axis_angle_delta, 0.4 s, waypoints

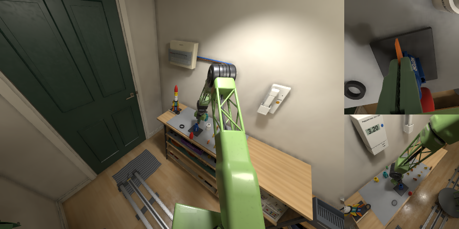R 943 98 90, 0 0 -100, -52 -85 0, 2. Base. Camera 24 210 931, 76 14 -63, 18 -98 0

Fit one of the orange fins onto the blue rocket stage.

position: 0.0 0.0 -1.1; rotation: 0.19 0.12 -0.97 0.5; gripper: 0.1
base: 0.0 0.0 0.0
